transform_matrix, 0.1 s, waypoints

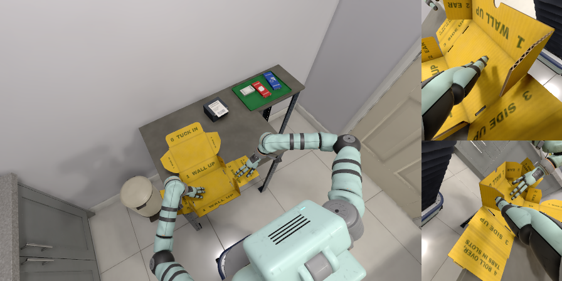R 437 -199 880, -1 -14 -99, 8 99 -14, 25, tips 46 87 62, 23 121 81, 4 128 85. L 481 150 822, 0 33 -94, -3 94 33, 25, tips 47 -87 62, 23 -120 81, 4 -129 85. Base. Camera 132 133 1852, 49 -20 -85, -48 -88 -7
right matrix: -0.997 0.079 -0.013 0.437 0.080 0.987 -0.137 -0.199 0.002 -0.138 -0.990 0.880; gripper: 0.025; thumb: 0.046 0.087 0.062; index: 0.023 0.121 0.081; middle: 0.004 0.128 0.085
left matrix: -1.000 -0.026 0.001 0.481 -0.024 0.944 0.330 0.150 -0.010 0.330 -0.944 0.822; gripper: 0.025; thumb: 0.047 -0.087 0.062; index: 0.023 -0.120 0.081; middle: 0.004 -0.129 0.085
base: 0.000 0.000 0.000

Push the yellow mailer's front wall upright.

right matrix: -0.997 0.080 -0.015 0.438 0.081 0.986 -0.144 -0.198 0.004 -0.144 -0.990 0.879; thumb: 0.047 0.087 0.063
left matrix: -1.000 -0.021 -0.009 0.481 -0.023 0.925 0.378 0.154 0.001 0.378 -0.926 0.814; gripper: 0.010; thumb: 0.046 -0.088 0.062; index: 0.023 -0.121 0.081; middle: 0.005 -0.115 0.098
base: -0.001 0.001 0.001
